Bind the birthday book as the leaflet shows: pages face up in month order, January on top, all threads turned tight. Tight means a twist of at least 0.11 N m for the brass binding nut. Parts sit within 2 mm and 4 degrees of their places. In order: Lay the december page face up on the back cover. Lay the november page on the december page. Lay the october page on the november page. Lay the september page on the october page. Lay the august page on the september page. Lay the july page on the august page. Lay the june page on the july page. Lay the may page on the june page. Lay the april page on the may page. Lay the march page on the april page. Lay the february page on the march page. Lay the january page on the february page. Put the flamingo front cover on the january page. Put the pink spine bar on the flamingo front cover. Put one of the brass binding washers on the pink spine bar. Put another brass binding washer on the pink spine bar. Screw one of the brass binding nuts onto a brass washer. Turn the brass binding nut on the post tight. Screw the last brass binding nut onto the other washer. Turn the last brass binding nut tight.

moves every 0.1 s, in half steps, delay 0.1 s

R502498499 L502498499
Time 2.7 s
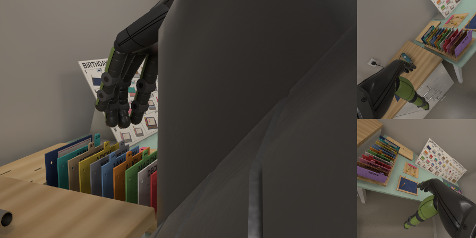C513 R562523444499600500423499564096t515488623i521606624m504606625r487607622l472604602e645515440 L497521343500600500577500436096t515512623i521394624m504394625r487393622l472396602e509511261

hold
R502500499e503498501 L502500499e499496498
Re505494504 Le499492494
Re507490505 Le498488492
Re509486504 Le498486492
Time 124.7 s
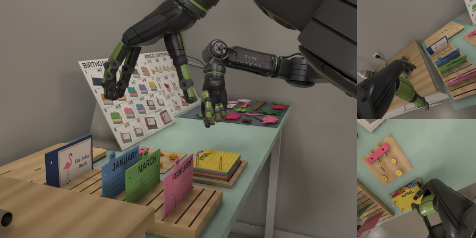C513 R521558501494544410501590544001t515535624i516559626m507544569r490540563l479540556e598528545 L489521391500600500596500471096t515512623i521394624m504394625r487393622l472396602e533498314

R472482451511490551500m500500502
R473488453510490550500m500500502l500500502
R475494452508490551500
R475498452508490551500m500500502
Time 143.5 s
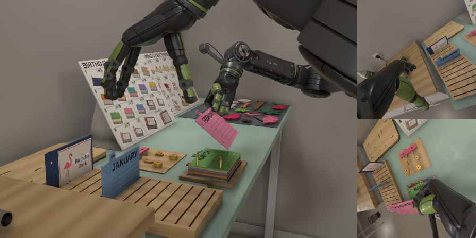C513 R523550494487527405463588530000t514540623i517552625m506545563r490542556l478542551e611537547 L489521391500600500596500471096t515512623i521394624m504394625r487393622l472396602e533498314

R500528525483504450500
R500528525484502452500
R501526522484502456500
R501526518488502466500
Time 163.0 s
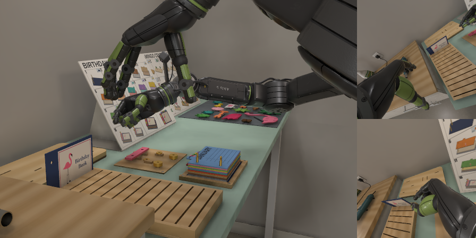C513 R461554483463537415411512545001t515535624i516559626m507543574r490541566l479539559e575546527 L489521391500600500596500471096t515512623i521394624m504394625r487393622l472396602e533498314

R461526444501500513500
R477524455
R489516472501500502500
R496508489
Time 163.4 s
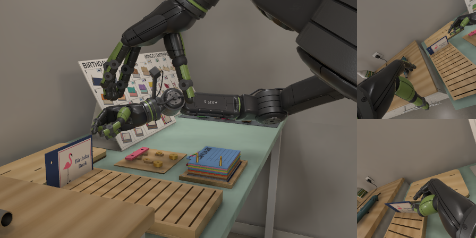C513 R451559472460534415410499543001t515535624i516559626m506543574r490541566l479539559e567551516 L489521391500600500596500471096t515512623i521394624m504394625r487393622l472396602e534498314

R501502497
hold
hold
hold
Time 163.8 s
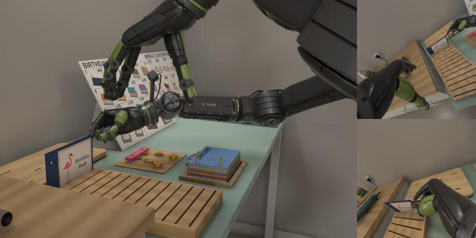C513 R450561470460534415410499543001t515535624i516559626m506543574r490541566l479539559e566552514 L489521391500600500596500471096t515512623i521394624m504394625r487393622l472396602e534498314

R499496494
R495498487
R496500484498500501500
R497502486
R496502489
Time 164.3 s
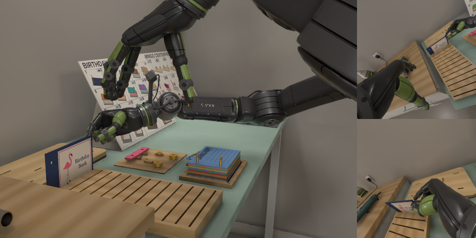C513 R449561468460534415409499542001t515535624i516559626m506543574r490541566l479539559e565552513 L489521391500600500596500471096t515512623i521394624m504394625r487393622l472396602e534498314

R497500490t500504500i500495500
hold
Ri501494500
R503498501t500504500i501495499
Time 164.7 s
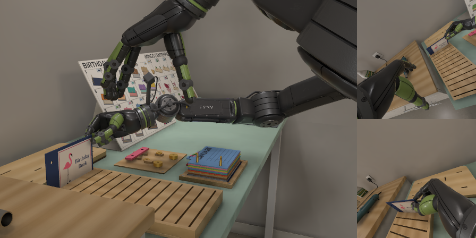C513 R448562466460534415409499543000t515538624i516555626m506543574r490541566l479539559e564552511 L489521391500600500596500471096t515512623i521394624m504394625r487393622l472396602e534498314

Rt500503499i501495498
Rt501513495i502487494m500500498r500500498l500501498
Rt502522490i504479489m500500497r500500497l501500497
Rt503524489i505477488m500500497l501501497
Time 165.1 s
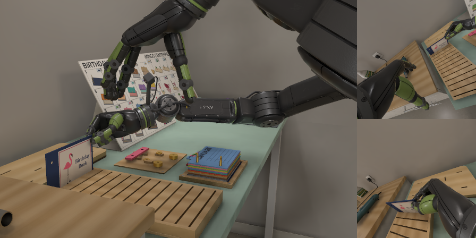C513 R448562466460534415410499543000t515539624i517553625m506543574r490541566l479539559e564552511 L489521391500600500596500471096t515512623i521394624m504394625r487393622l472396602e534498314

R503496501m500500497r500500497l501501498
R504484503m500500497r500500497l500500498
R504470503m500500497l500500498
R508460509m500500497r500500497l500500498
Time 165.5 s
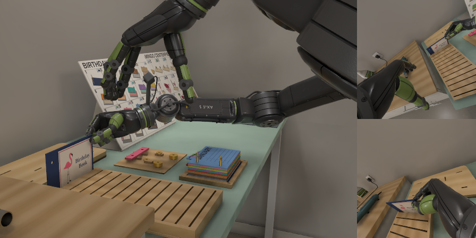C513 R448561466460534415410499543000t515540624i517552625m507543570r490541562l479540556e564551511 L489521391500600500596500471096t515512623i521394624m504394625r487393622l472396602e534498314

R512452521
R521448546m500500497r500501497l500501498
R530446570
R539448593m500500497r500501498l500501498
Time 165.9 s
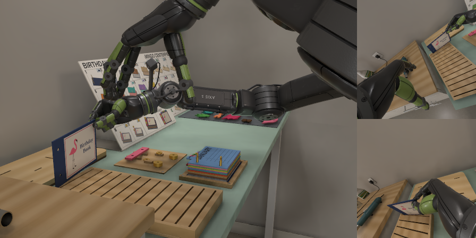C513 R450552471459534415410499543000t515540623i517552625m507543567r490541559l479540553e566547517 L489521391500600500596500471096t515512623i521394624m504394625r487393622l472396602e534498314

R546452605500500500500
R551462611499500498500
R554472605496500493500m500501499r499501499l500501499
R562488573488500475500
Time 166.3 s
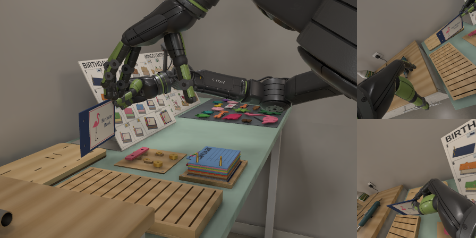C513 R459542493459534415410500543000t515541623i517552625m507543564r491542557l478541551e575544528 L489521391500600500596500471096t515512623i521394624m504394625r487393622l472396602e534498314

R568498535484502459500
R567504513481502451500
R565508505480502449500
R563508501480502449500
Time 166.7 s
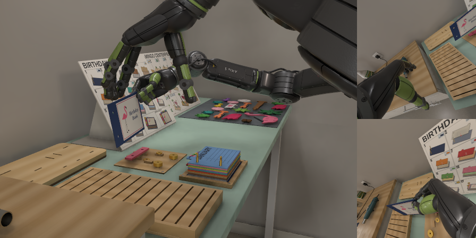C513 R473541503467534412414528543000t515541623i517552625m507544563r490542556l478542551e585538537 L489521391500600500596500471096t515512623i521394624m504394625r487393622l472396602e534498314

R563508501479502447500
R564510503479502447500
R565514502482502448500
R564518500480502449500
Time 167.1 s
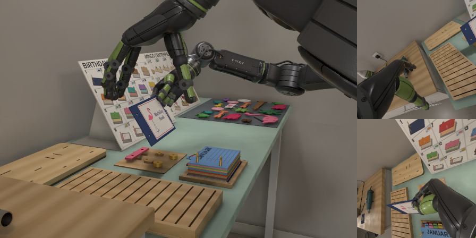C513 R487544503477530407433564538000t515541623i517552625m507544563r490542556l478542551e589533541 L489521391500600500596500471096t515512623i521394624m504394625r487393622l472396602e533498314

R564524500479500447500
R564528503479500447500
R564530500480502449500
R564532500480502449500
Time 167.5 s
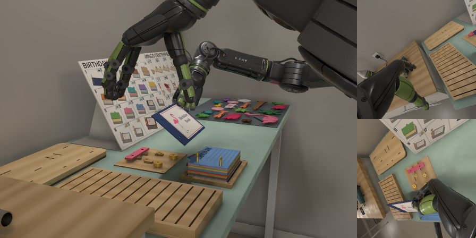C513 R502548504486523404464589526000t515541623i517552625m507544563r490542556l478542551e593532543 L489521391500600500596500471096t515512623i521394624m504394625r487393622l472396602e533498314

R565534502480502449500
R560532501481502451500t505523489i504478489m500501499
R556530501483500454500
R546528500487500464500
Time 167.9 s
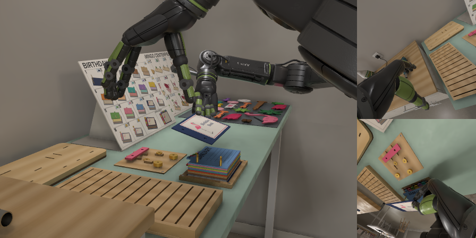C513 R514554504490514401495599515000t514541623i517552625m507544563r490542556l478542551e596533544 L489521391500600500596500471096t515512623i521394624m504394625r487393622l472396602e533498314

R534528499490500474500
R520526498494500485500
R508524498
R503516498
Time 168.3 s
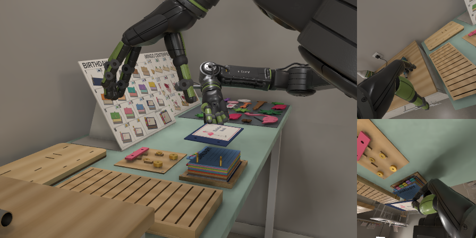C513 R523561504492507401520598505000t515541623i518552625m507545562r490542556l478542551e598535544 L489521391500600500596500471096t515512623i521394624m504394625r487393622l472396602e533498314

R502508499e498496501
R502502499500500500500
hold
hold
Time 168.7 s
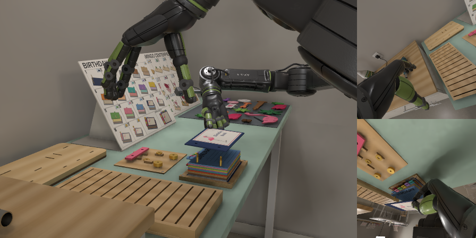C513 R523564504492506401521598505000t515541623i518552625m507545562r490542556l478542551e598535544 L489521391500600500596500471096t515512623i521394624m504394625r487393622l472396602e533498314

hold
Rt506522490
R501498497
hold
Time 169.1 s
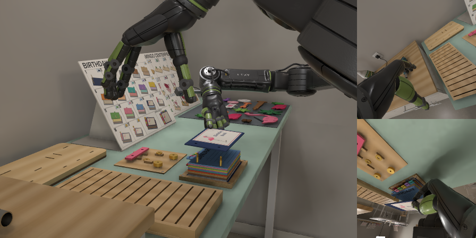C513 R523564504492506401521598505000t515541623i518552625m507545562r490542556l478542551e598535544 L489521391500600500596500471096t515512623i521394624m504394625r487393622l472396602e533498314

hold
hold
R499502498500496500500
R499506498500490500500
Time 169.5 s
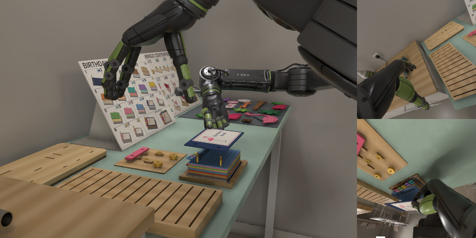C513 R523564504492506400521598505000t516541623i518552625m507545562r490542556l478542551e598535544 L489521391500600500596500471096t515512623i521394624m504394625r487393622l472396602e533498314

R499512498
R499516498500496500500
R501518497
R502518499
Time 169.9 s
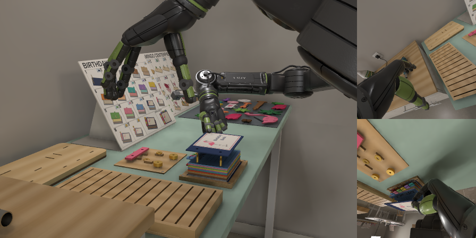C513 R522568504497506400520598506000t516541623i518552625m507545562r490542556l478542551e595537542 L489521391500600500596500471096t515512623i521394624m504394625r487393622l472396602e533498314

R501520502
R500520500
R501518497
R503516496
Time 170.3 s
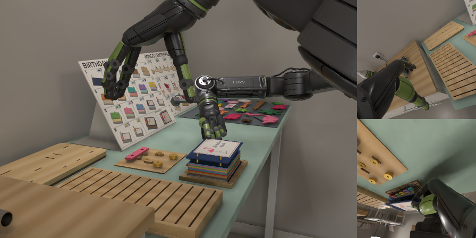C513 R522572504497507400520598506000t516541623i518552625m507545562r490542556l478542551e594538542 L489521391500600500596500471096t515512623i521394624m504394625r487393622l472396602e533498314

R503510498
hold
Rt506524489i503480490
hold
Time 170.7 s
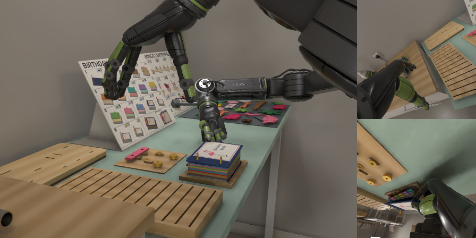C513 R522574504497506400520598506000t516539624i518551625m507545562r490542556l478542551e594539541 L489521391500600500596500471096t515512623i521394624m504394625r487393622l472396602e533498314

hold
hold
R501494497507500496500
R501486497512500493500
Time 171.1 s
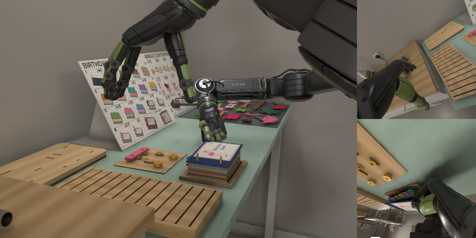C513 R522574504497507400521598506000t516539624i517551625m507545562r490542556l478542551e594539541 L489521391500600500596500471096t515512623i521394624m504394625r487393622l472396602e533498314

R501482497514500492500
R501482497512500493500t505519492i503485493
R502488499t502506498i501495498
Rt500499500i500501500
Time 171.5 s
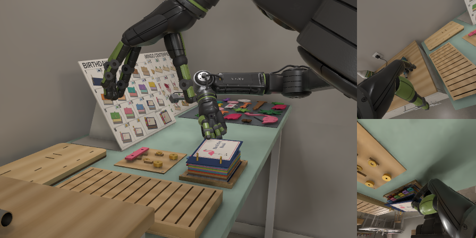C513 R522571503498516401526595515000t516540624i517552625m507545562r490542556l478542551e593536542 L489521391500600500596500471096t515512623i521394624m504394625r487393622l472396602e533498314

Rt500497500i500503500
Rt500497500
hold
R502498499502500499500t501500500
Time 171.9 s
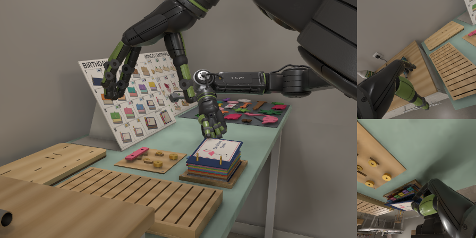C513 R522571504498516401526595515000t515537624i517555625m507545562r490542556l478542551e593536542 L489521391500600500596500471096t515512623i521394624m504394625r487393622l472396602e533498314

R503498501503500498500
R504498503508500498500
R504498507515500494500
R504496511519500494500
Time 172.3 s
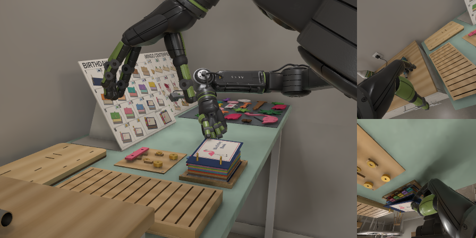C513 R522571504498521402528594519000t516537624i517555625m507545562r490542556l478542551e593536542 L489521391500600500596500471096t515512623i521394624m504394625r487393622l472396602e533498314

R507490517516500496500
R509480525511500496500
R507458524506498499500
R500440516506494503500t499499500i499502500m500500502r500498503l500499501
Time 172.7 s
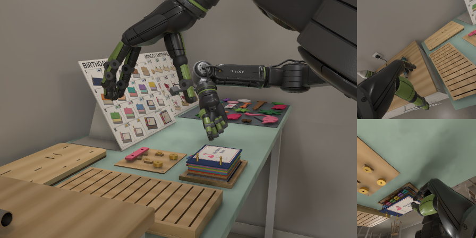C513 R524569509499531405531590529000t516537624i517555625m507545562r490542556l478542551e593532543 L489521391500600500596500471096t515512623i521394624m504394625r487393622l472396602e533498314

R480444505514482513500m500499507r500498506l501498505
R459460496522470522500t499493500i498508500m500497507r500498506l500498504
R448468493525464525500t500486501i499514501m500500505r500500503l501498506e442466475
R447470491528464525500m500500502r500500502e450456476
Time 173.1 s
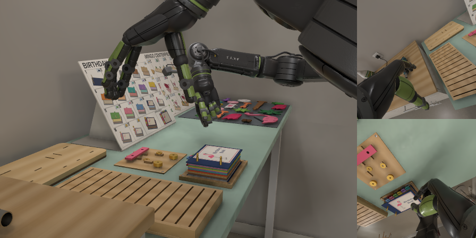C513 R518559510510543410515589544004t515533624i516560625m507543569r490540562l478540555e587527541 L489521391500600500596500471096t515512623i521394624m504394625r487393622l472396602e533498314

R448472490529464527500i500508500m500500502r500500502l501499504e454460475
R449478492529464527500t500497500m499500502r500500502e463470475
R451486491527464528500m499500502r500500502e464476477
R451494491527464528500m500500502r500500502
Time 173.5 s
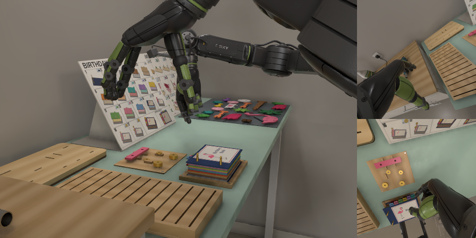C513 R507555509522564426484577562020t515523625i515571625m506544571r490540564l479539559e576519536 L489521391500600500596500471096t515512623i521394624m504394625r487393622l472396602e534498313

R451504491529464527500m500500502
R450508489527464528500m500500502
R451512491527464528500
R454512492527464528500
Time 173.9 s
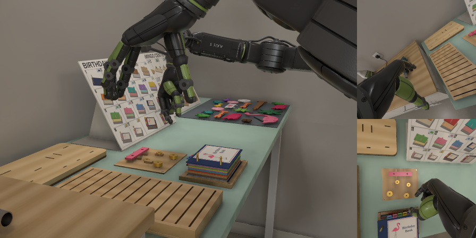C513 R495557508525582449452557567020t515522624i515571625m506544574r490540566l479539560e570516531 L489521391500600500596500471096t515512623i521394624m504394625r487393622l472396602e533498314

R453512490527464528500
R453512490527464528500
R455514489527464528500
R456516491527464528500
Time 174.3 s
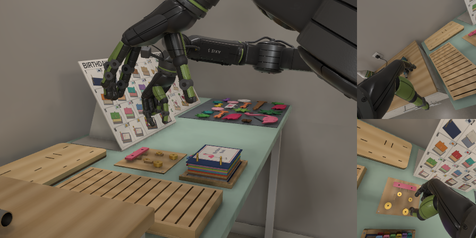C513 R486560507519594471428534561020t515522624i515571625m506544574r490540566l479539560e568516528 L489521391500600500596500471096t515512623i521394624m504394625r487393622l472396602e533498314

R457518492527466528500
R458524491526468526500
R469544494518476520500
R478560498510484513500
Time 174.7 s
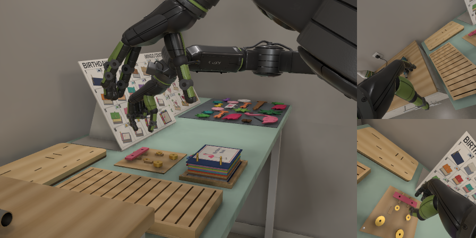C513 R474566506503600497409504541020t515522624i515571625m506544574r490540566l479539560e566519527 L489521391500600500596500471096t515512623i521394624m504394625r487393622l472396602e534498314

R489554501
R497536502
R501520502
R503510501
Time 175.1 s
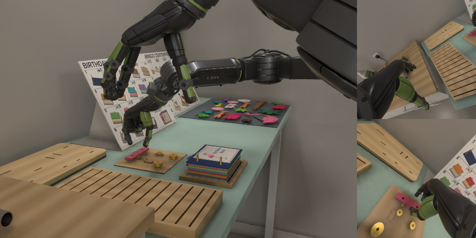C513 R471576506500600499407500537020t515522624i515571625m506544574r490540566l479539560e566524526 L489521391500600500596500471096t515512623i521394624m504394625r487393622l472396602e534498314

R503502501
hold
hold
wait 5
R501506502503500501500
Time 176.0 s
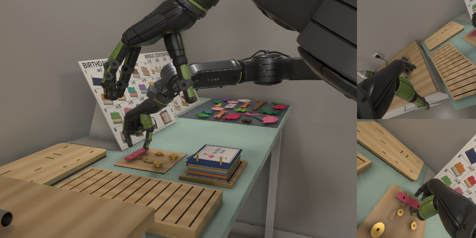C513 R471577506499600499407500537020t515522624i515571625m506544574r490540566l479539560e566525526 L489521391500600500596500471096t515512623i521394624m504394625r487393622l472396602e534498314

R501514502
R501518502
R501516502
R502512499
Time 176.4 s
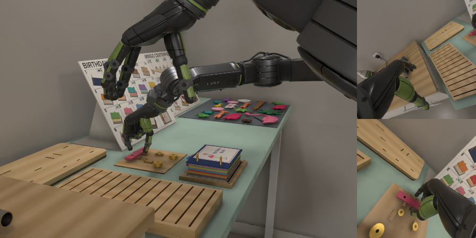C513 R471580507499600501407499537020t515522624i515571625m506544574r490540566l479539560e566526526 L489521391500600500596500471096t515512623i521394624m504394625r487393622l472396602e534498314

R502508499t500505500i500496500
R502504499
Rt500505500i500496500
Rt500505500i500496500
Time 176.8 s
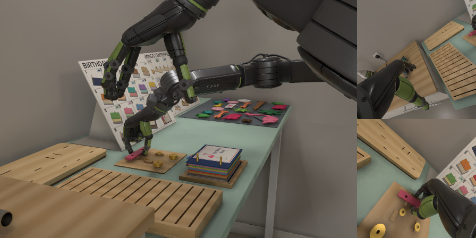C513 R471582507499600500407499537014t515526624i516568625m506544574r490540566l479539560e566527525 L489521391500600500596500471096t515512623i521394624m504394625r487393622l472396602e534498314

Ri500496500
Rt500504500i500496500
Rt500504500i500495500
Rt500504499i500495499
Rt501514495i502486495m500500498r500501498l500501498
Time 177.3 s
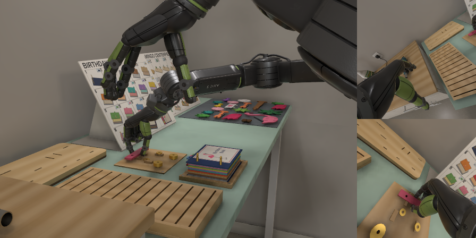C513 R471582507499600500407499537008t515531625i515565626m506544574r490540566l479539560e566527525 L489521391500600500596500471096t515512623i521394624m504394625r487393622l472396602e534498314

R503498501t502523491i504478491m500500497r500500497l501500497
R503496501t502525490i504477490m500500497r500500497l501500497
R503488501i503477491m500500497r500500497l501500497
R503478501500502500500t503524491m500500497r500500497
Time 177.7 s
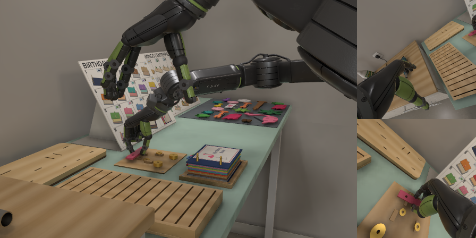C513 R471582507499600500407499537006t515532624i517563625m506544571r490540563l479539557e566527526 L489521391500600500596500471096t515512623i521394624m504394625r487393622l472396602e534498314

R507468496500506500500m500500497r500500497l500500498
R515456489500512500500m500500497r500500497l500500498
R526440481500522500500
R537430472500532500500m500500497r500501497l500501498
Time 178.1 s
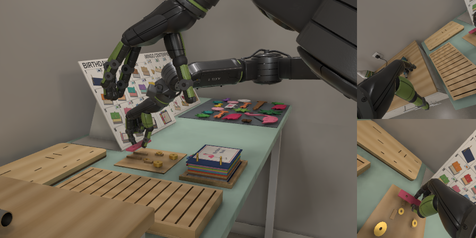C513 R473574505499600500410499543006t515532624i515563625m506544567r490540559l479539554e566524526 L489521391500600500596500471096t515512623i521394624m504394625r487393622l472396602e534498314

R548438464500542500500
R558452456500552500500m500500497
R559474453499554498500m500501498r500501499l500501499
R559488453499554498500
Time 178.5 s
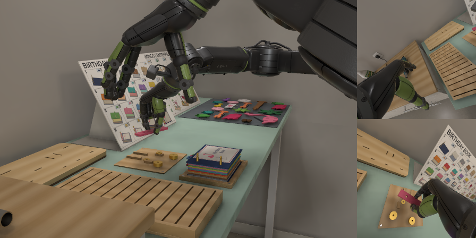C513 R482563498499600500426499567006t515532624i515563625m506544565r490541557l479540552e564518525 L489521391500600500596500471096t515512623i521394624m504394625r487393622l472396602e534498314

R559496453499554498500
R560496452499554498500m500500499r499501499l500501499e471486466
R562496451499554498500e472470463 Le500498500
R560496452501554497500e473464460
